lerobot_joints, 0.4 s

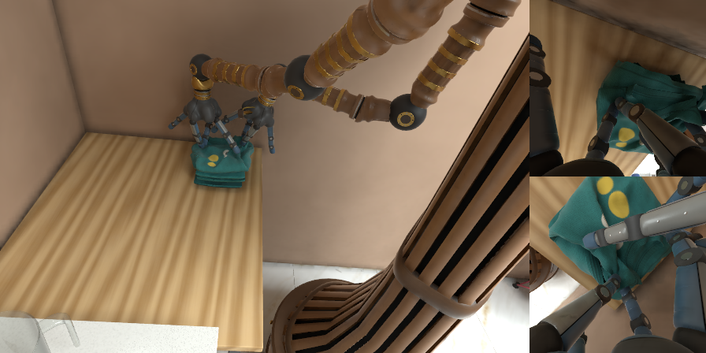R joints -23 7 5 88 6 -77 63, 649 -21 108, 27 21 -94, 70 -72 4, 0, tips 0 -6 182, 116 0 177, 0 13 183, -123 0 175. L joints -32 41 47 47 -30 -81 103, 751 89 94, -5 3 -100, 23 -97 -4, 0, tips 0 7 182, 146 0 158, 0 -8 183, -146 0 158. Torso joints 636. Camera -48 805 827, 44 -64 -63, -76 -64 12
{"right_j1.pos": -22.8, "right_j2.pos": 7.5, "right_j3.pos": 5.1, "right_j4.pos": 88.4, "right_j5.pos": 6.2, "right_j6.pos": -76.9, "right_j7.pos": 62.7, "right_grip.pos": 0, "right_thumb_x.pos": 0.0, "right_thumb_y.pos": -5.6, "right_thumb_z.pos": 181.7, "right_index_x.pos": 116.0, "right_index_y.pos": 0.1, "right_index_z.pos": 176.8, "right_middle_x.pos": 0.0, "right_middle_y.pos": 13.4, "right_middle_z.pos": 183.0, "right_ring_x.pos": -122.7, "right_ring_y.pos": 0.0, "right_ring_z.pos": 174.9, "left_j1.pos": -32.3, "left_j2.pos": 40.7, "left_j3.pos": 46.6, "left_j4.pos": 47.1, "left_j5.pos": -30.3, "left_j6.pos": -81.5, "left_j7.pos": 102.9, "left_grip.pos": 0, "left_thumb_x.pos": 0.0, "left_thumb_y.pos": 7.2, "left_thumb_z.pos": 182.1, "left_index_x.pos": 145.6, "left_index_y.pos": 0.0, "left_index_z.pos": 158.0, "left_middle_x.pos": -0.2, "left_middle_y.pos": -8.1, "left_middle_z.pos": 182.7, "left_ring_x.pos": -145.6, "left_ring_y.pos": 0.2, "left_ring_z.pos": 157.8, "t1.pos": 635.9}

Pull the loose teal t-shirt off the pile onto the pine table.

{"right_j1.pos": -22.7, "right_j2.pos": 6.3, "right_j3.pos": 5.4, "right_j4.pos": 89.9, "right_j5.pos": 6.0, "right_j6.pos": -77.2, "right_j7.pos": 63.9, "right_grip.pos": 0, "right_thumb_x.pos": 0.0, "right_thumb_y.pos": 13.4, "right_thumb_z.pos": 172.1, "right_index_x.pos": 116.4, "right_index_y.pos": 0.1, "right_index_z.pos": 176.6, "right_middle_x.pos": -0.1, "right_middle_y.pos": -14.4, "right_middle_z.pos": 166.4, "right_ring_x.pos": -128.8, "right_ring_y.pos": 0.0, "right_ring_z.pos": 170.6, "left_j1.pos": -32.6, "left_j2.pos": 40.5, "left_j3.pos": 47.9, "left_j4.pos": 49.2, "left_j5.pos": -28.4, "left_j6.pos": -82.8, "left_j7.pos": 102.6, "left_grip.pos": 0, "left_thumb_x.pos": 0.0, "left_thumb_y.pos": 6.0, "left_thumb_z.pos": 179.0, "left_index_x.pos": 146.1, "left_index_y.pos": -0.1, "left_index_z.pos": 157.9, "left_middle_x.pos": -0.2, "left_middle_y.pos": -6.6, "left_middle_z.pos": 178.9, "left_ring_x.pos": -146.3, "left_ring_y.pos": 0.2, "left_ring_z.pos": 157.8, "t1.pos": 635.9}
